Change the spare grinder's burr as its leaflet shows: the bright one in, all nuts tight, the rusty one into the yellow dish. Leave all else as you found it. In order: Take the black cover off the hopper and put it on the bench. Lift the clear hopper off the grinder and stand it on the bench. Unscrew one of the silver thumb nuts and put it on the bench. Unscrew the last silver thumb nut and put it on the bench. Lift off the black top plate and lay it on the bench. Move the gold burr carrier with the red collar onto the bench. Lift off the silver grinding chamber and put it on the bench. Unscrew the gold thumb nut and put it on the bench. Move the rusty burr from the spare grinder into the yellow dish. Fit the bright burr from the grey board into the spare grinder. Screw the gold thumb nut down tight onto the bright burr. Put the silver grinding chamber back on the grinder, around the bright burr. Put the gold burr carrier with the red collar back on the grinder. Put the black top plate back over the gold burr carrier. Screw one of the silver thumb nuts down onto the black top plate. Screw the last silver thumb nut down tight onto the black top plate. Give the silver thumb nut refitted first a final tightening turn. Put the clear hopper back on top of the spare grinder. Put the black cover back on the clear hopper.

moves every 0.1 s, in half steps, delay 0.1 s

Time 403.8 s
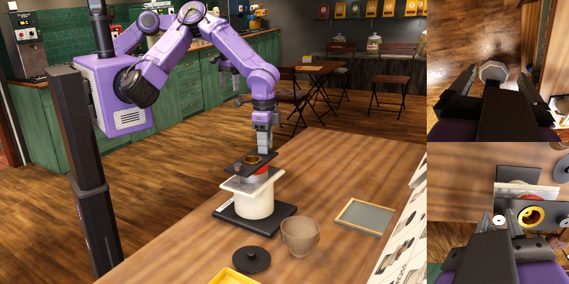C522 R532611496500600500468500405037e484515552 L512598646500600500552500415094e431520643

R500500500500360500500
R500500500500360500500e492482480
R500500500500360500500
R500500500500360500500e492480476
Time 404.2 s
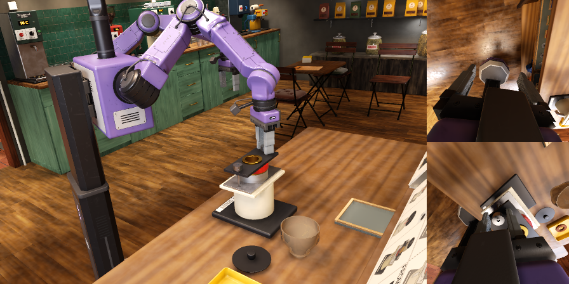C522 R532611496500600500544500410037e484512549 L512598646500600500552500415094e431520643

R499500502500360500500
R500498500501360498500e492478473
R499498502501360498500
R498500499501362498500
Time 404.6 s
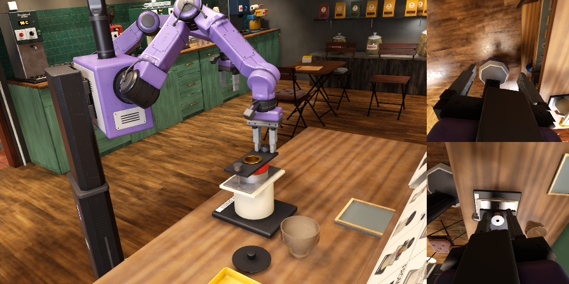C522 R532611496500600500594500467037e482509544 L512598646500600500552500415094e431520643

R500500500498368499500e489476465
R500500500498404499500
R500498500498444499500
R499500502500478500500
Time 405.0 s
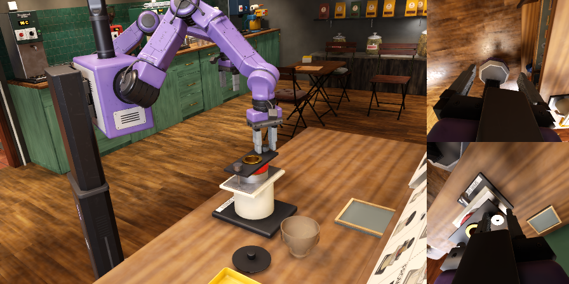C522 R532611496500600500593500537037e481505539 L512598646500600500552500415094e431520643

R500500500500494500463
R500500500
hold
hold
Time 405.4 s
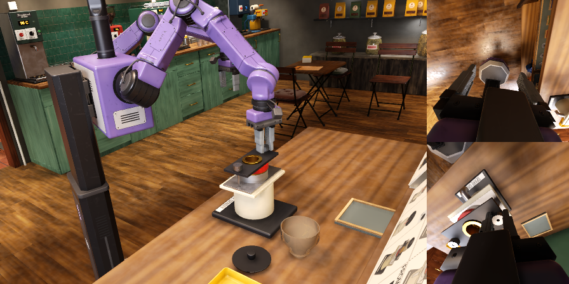C522 R531611496500600500589500546023e480504538 L512598646500600500552500415094e431520643

hold
hold
R502500501500544500500
R502500501500588500500e508518529
R502500501500622500500
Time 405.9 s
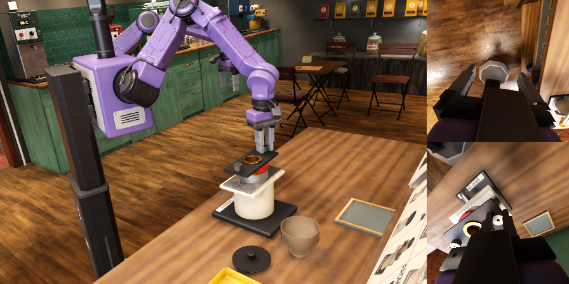C522 R531611496500600500593500537023e481504538 L512598646500600500552500415094e431520643

R502500501500636500500e513528540
R502500501500640500500
R502500501500642500500e512528538
R502500501500642500500
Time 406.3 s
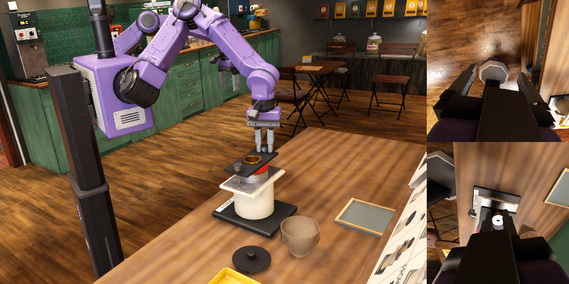C522 R531611496500600500594500465023e482508544 L512598646500600500552500415094e431520643

R502500501500640500500
R502500501500640500500e508524527
R502500501500640500500
R502500501500640500500e508524524
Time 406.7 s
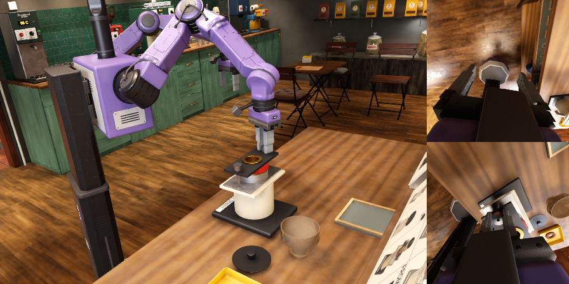C522 R531611496500600500542500409023e483512548 L512598646500600500552500415094e431520643

R502500501500640500500
R502500501500640500500e506520519
R502500501500642500500
R502500501500642500500e505518516
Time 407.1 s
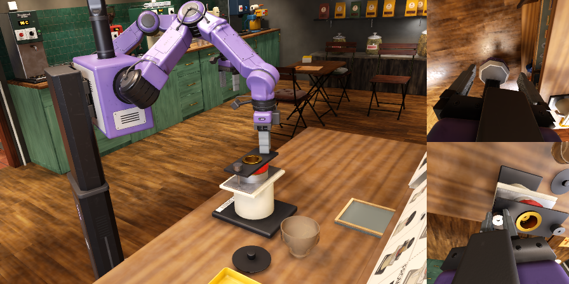C522 R531611496500600500466500406023e484515552 L512598646500600500552500415094e431520643

R501500503500642500500
R501500503500640500500e506518514
R501500503502640501500
R501500503502640501500e505516512
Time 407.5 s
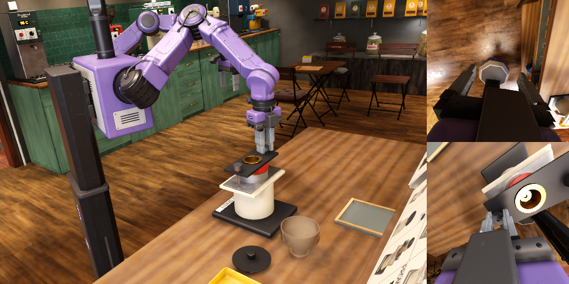C522 R531611495500600500409500458023e485517554 L512598646500600500552500415094e431520643

R501500503502640501500
R501500503500640500500e504514509
R501500503500640500500
R503500504500642500500e505512507
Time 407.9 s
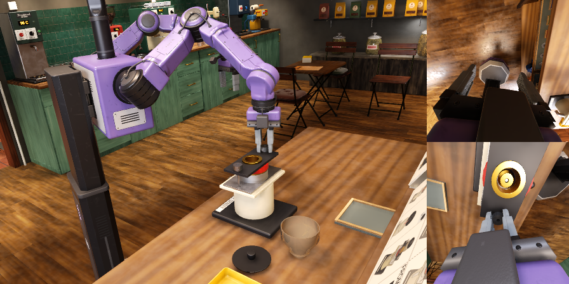C522 R531611495500600500406500533023e486520556 L512598646500600500552500415094e431520643

R504500502500642500500
R504500502500640500500e503510506
R504500502500634500500
R504500502500598500500e502508505
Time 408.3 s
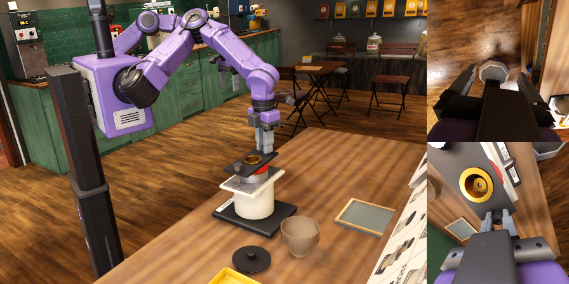C522 R531611496500600500456500590023e486521557 L511598646500600500552500415094e431520643

R504500502500548500514
R504500502500478500500
R502500501500420500500e499496497
R500500500500384500500
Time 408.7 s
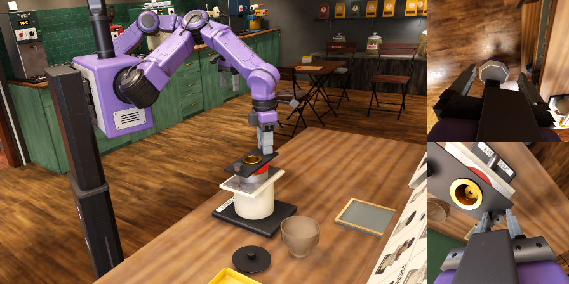C522 R532611496500600500477500597037e486522558 L512598646500600500552500415094e431520643

R498498499500368500500e498494495
R498498499500362500500
R498500499500360500500e499492493
R500500500500360500500
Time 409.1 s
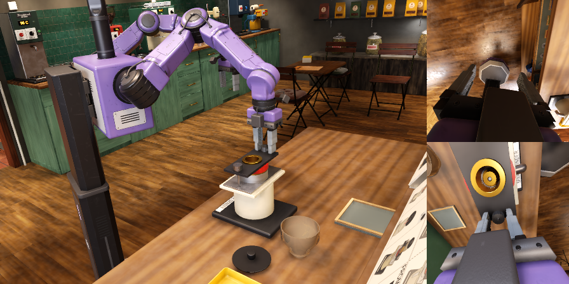C522 R532611496500600500419500558037e486521557 L512598646500600500552500415094e431520643

R500500500500360500500e499492493
R500500500500360500500
R499500502500360500500e497492492
R499500502500360500500
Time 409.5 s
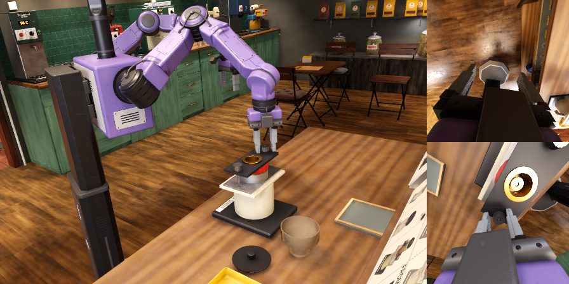C522 R532611496500600500401500484037e486519555 L512598646500600500552500415094e431520643

R500498500500360500500e498490490
R500498500500360500500
R498500499500360500500e498488487
R500500500500360500500
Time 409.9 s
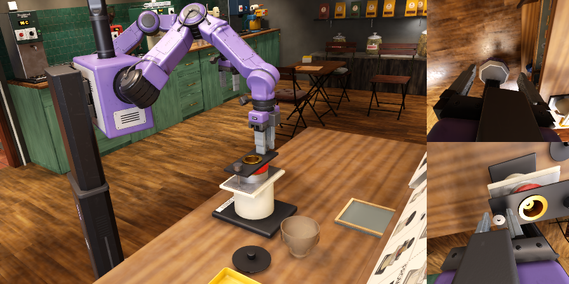C522 R532611496500600500441500420037e485517553 L512598646500600500552500415094e431520643

R500500500500360500500e496486487
R500498500500360500500
R498500499500360500500e495484484
R500500500500360500500
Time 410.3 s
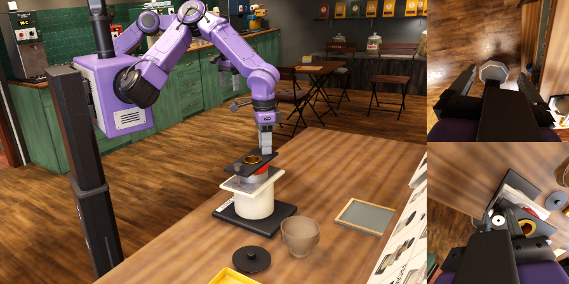C522 R532611496500600501514501401037e484514551 L512598646500600500552500415094e431520643

R500500500498360499500
R500498500498360499500e491480477
R500500500500360500500
R500500500500360500500e492480476
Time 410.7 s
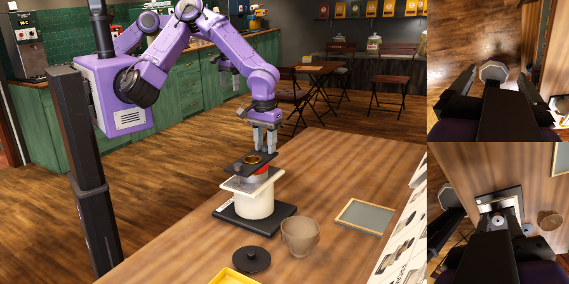C522 R532611496500600500580500440037e483511547 L512598646500600500552500415094e431520643

R500500500500360500500
R499500502500360500500e489478469
R499498502500368500500
R499498502501404498500
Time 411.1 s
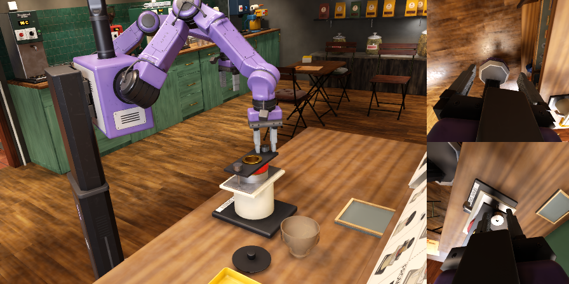C522 R532611496500600500599500513037e482507542 L512598646500600500552500415094e431520643

R500498500501446498500
hold
R500500500500494500463
hold
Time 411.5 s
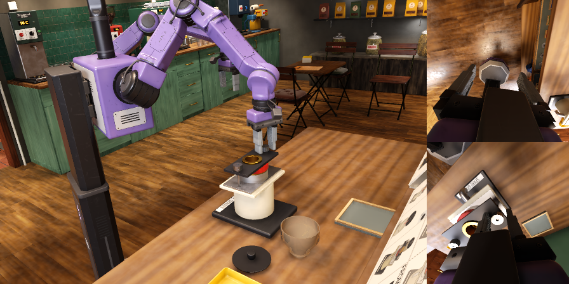C522 R532611496500600501590500544037e481505538 L512598646500600500552500415094e431520643

hold
R502500501
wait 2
R502500501500544500500e507512522
R502500501500586500500
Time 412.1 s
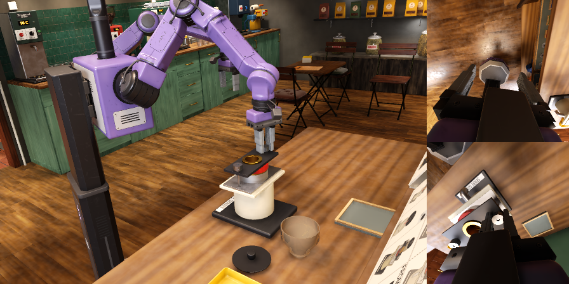C522 R531611496500600500590500544024e481505538 L512598646500600500552500415094e431520643

R502500501500622500500
R502500501500634500500e512526538
R502500501500640500500
R502500501499640502500
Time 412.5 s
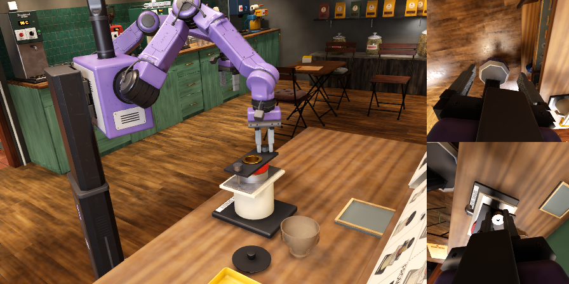C522 R531611496500600501598500482024e482508543 L512598646500600500552500415094e431520643

R502500501499642502500e510526532
R502500501499640502500
R502500501500640500500e508526529
R502500501500640500500
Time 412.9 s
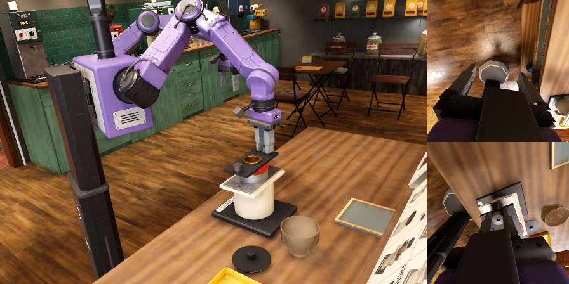C522 R531611496500600500557500418024e483512548 L512598646500600500552500415094e431520643

R502500501500640500500e507522522
R502500501500640500500
R502500501500640500500e507518517
R502500501500642500500
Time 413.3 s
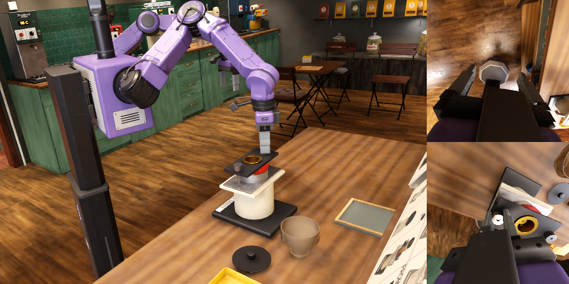C522 R531611496500600500483500401024e484515552 L512598646500600500552500415094e431520643

R502500501500642500500e506518514
R502500501500640500500
R502500501500640500500e505516512
R502500501500640500500
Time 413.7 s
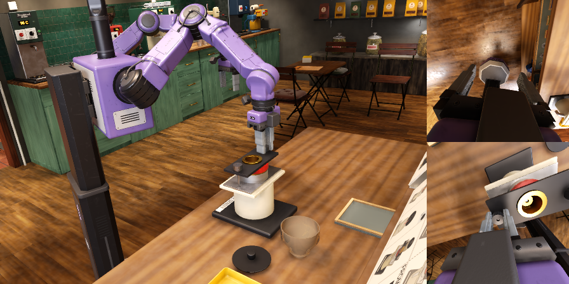C522 R531611496500600500419500442024e485517554 L512598646500600500552500415094e431520643

R502500501500640500500e505516512
R502500501500640500500
R502500501500640500500e504514509
R502500501500640500500
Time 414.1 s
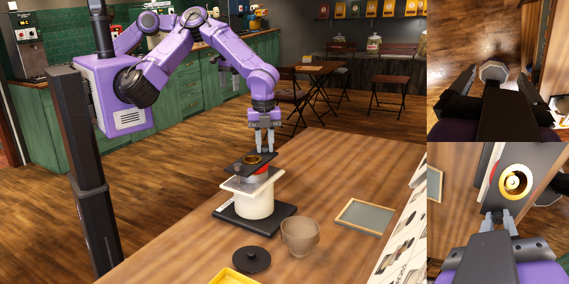C522 R531611496500600500401500516024e486519556 L512598646500600500552500415094e431520643

R502500501500640500500e505512507
R502500501500640500500
R502500501500640500500e503510506
R502500501500634500500
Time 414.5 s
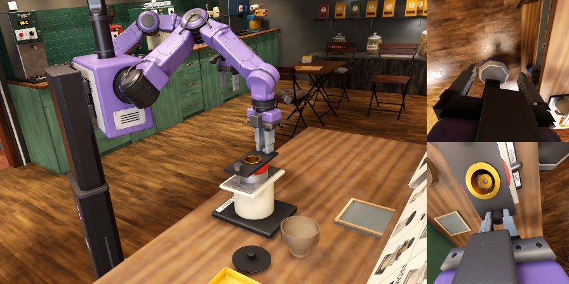C522 R531611496500600500441500580024e486521557 L512598646500600500552500415094e431520643

R502500501500598500500
R502500501500548500512e501504503
R502500501500478500500
R502500501500422500500e501500498
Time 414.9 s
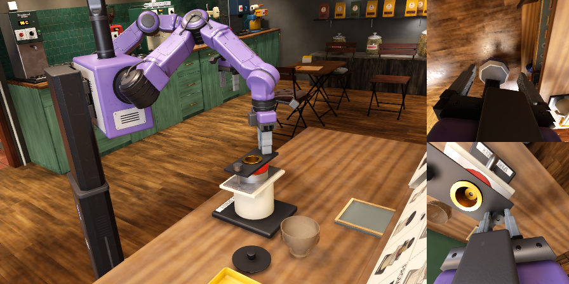C522 R531611496500600500486500599036e486522557 L512598646500600500552500415094e431520643

R500500500500384500500
R500500500500368500500e500494496
R498500499500362500500e498494495
R500500500500360500500
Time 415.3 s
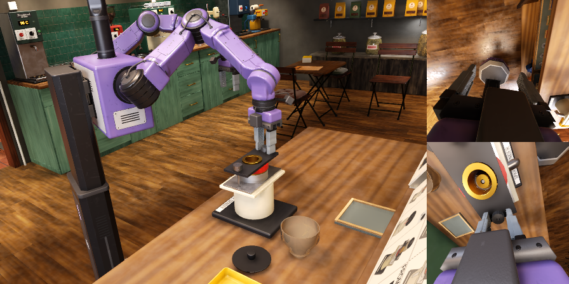C522 R532611496500600500432500574036e486521557 L512598646500600500552500415094e431520643

R500500500500360500500e497492492
R500500500500360500500
R500500500500360500500e499492493
R499500502500360500500
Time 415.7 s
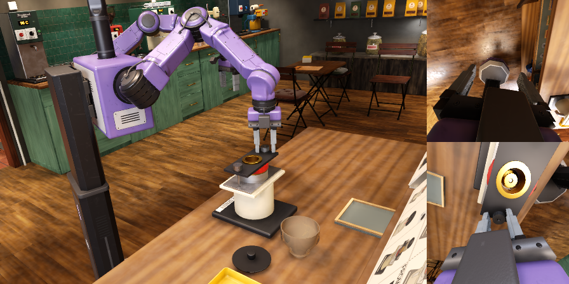C522 R532611496500600500400500505036e486520556 L512598646500600500552500415094e431520643

R497500501500360500500e497490492
R497500501500360500500
R500498500500360500500e497488489
R500498500500360500500
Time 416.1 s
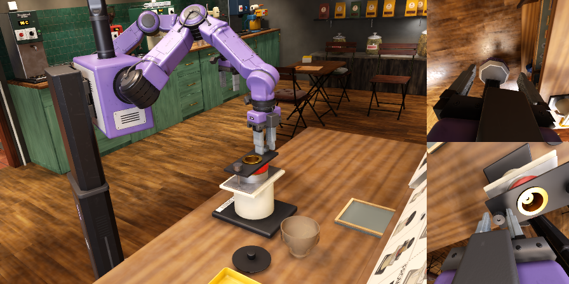C522 R532611496500600500425500433036e485518554 L512598646500600500552500415094e431520643

R500500500500360500500e498488487
R500500500500360500500
R500500500500360500500e496486487
R500498500500360500500
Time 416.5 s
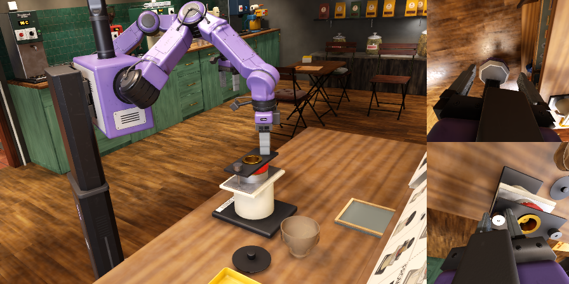C522 R532611496500600500494500400036e485515552 L512598646500600500552500415094e431520643

R500500500500360500500e495484484
R500500500498360499500
R500500500498360499500e494482481
R500498500498360499500
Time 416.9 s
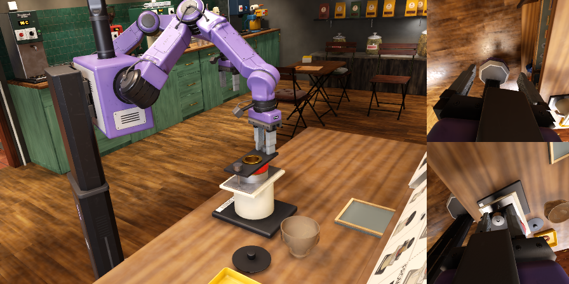C522 R532611496500600500566500425036e484513549 L512598646500600500552500415094e431520643

R498500499500360500500e493480474
R500500500500360500500
R500500500500360500500e491478470
R500498500500368500500
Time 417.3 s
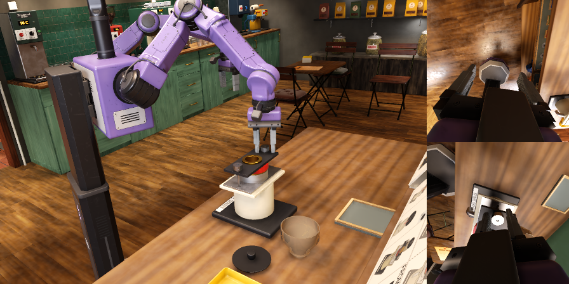C522 R532611496500600500600500492036e483509545 L512598646500600500552500415094e431520643

R500498500500404500500
R499500502500446500500
hold
R500500500500494500463
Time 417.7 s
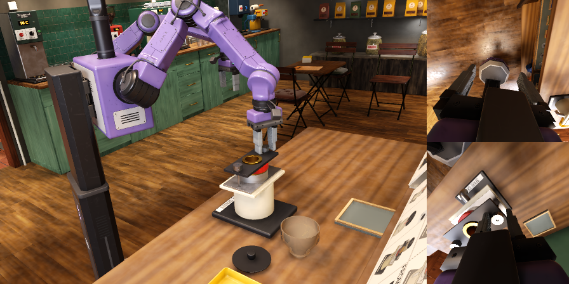C522 R532611496500600500591500542036e481506540 L512598646500600500552500415094e431520643

hold
hold
hold
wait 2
R502498501498542499500e504510518
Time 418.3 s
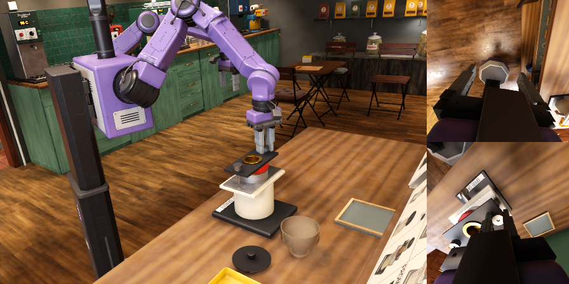C522 R531611496499600500590500543024e481506540 L512598646500600500552500415094e431520643

R502500501498584499500
R502500501498618499500e508524536
R502498501500630500500
R502498501500634500500e509526534
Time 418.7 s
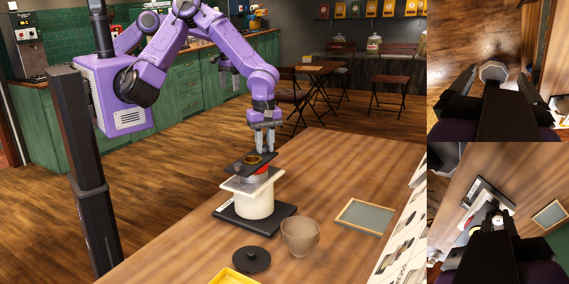C522 R531611496500600500599500511024e482508543 L512598646500600500552500415094e431520643

R502500501500636500500
R502498501500636500500e509524530
R502498501500636500500
R502498501500636500500e508522524
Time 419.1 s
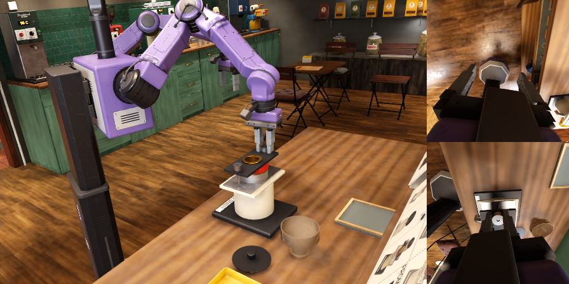C522 R531611496500600500580500440024e483511548 L512598646500600500552500415094e431520643

R502498501500636500500
R502500501500636500500e507520522
R502500501500636500500
R502498501500636500500e504518518
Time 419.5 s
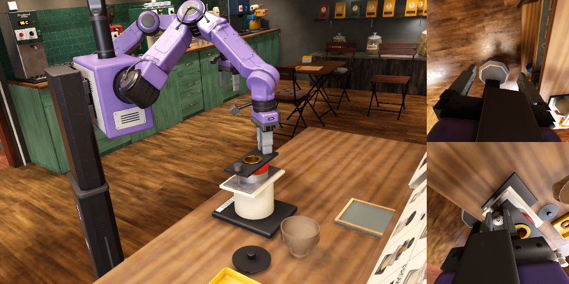C522 R531611496500600500518500402024e484514551 L512598646500600500552500415094e431520643

R502498501500636500500
R502498501500636500500e503518515
R501500503500638500500
R501500503500638500500e504516513
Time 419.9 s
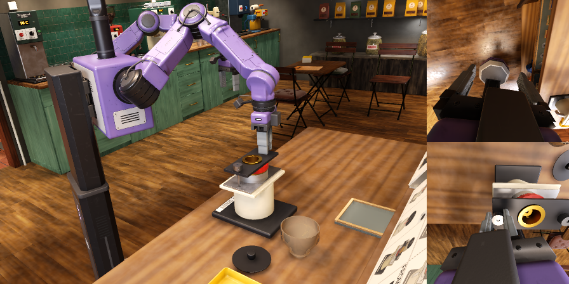C522 R532612495500600500447500415024e485517553 L512598646500600500552500415094e431520643

R501500503500632500500
R501500503500596500500
hold
hold
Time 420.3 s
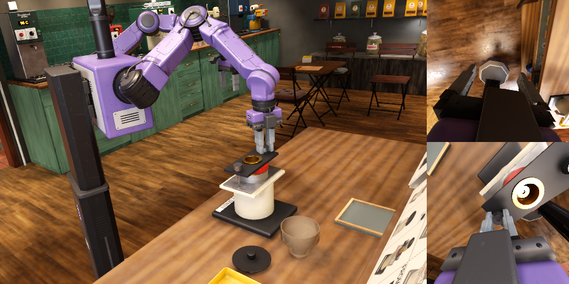C522 R531611496500600500405500469023e486519555 L512598646500600500552500415094e431520643

hold
hold
hold
hold
hold
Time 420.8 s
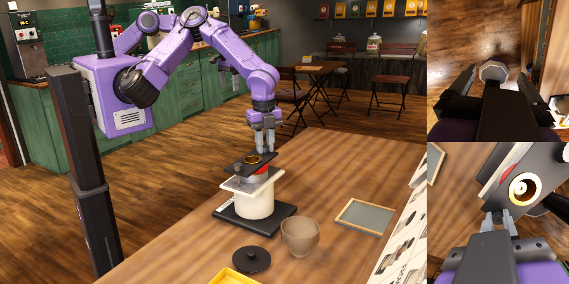C522 R531611496500600500403500478023e486519555 L512598646500600500552500415094e431520643

hold
R502500501500522500500e503504504
R502500501500538500500
R502500501500540500500
hold
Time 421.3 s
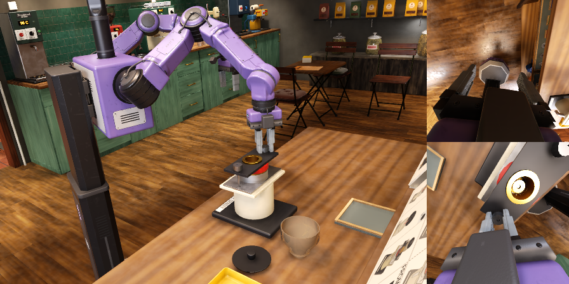C522 R531611496500600500401500488024e486519555 L512598646500600500552500415094e431520643

hold
hold
hold
hold
hold
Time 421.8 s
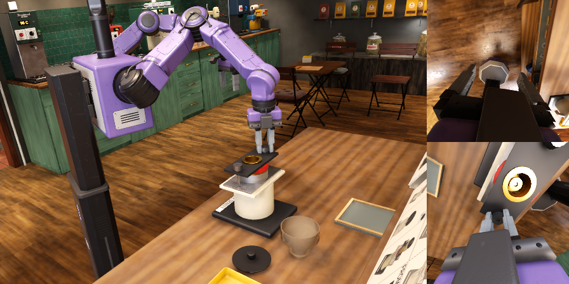C522 R531611496500600500400500496024e486519556 L512598646500600500552500415094e431520643

R502500501501502498513
hold
hold
hold
hold
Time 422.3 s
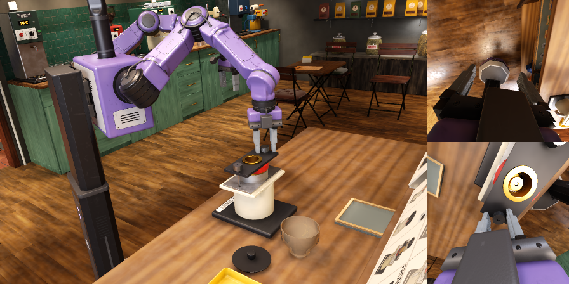C522 R532612496500600500400500496037e486519555 L512598646500600500552500415094e431520643

hold
R500478500
R497458496e485488503
R485442481500496500500
R465444459500492500500
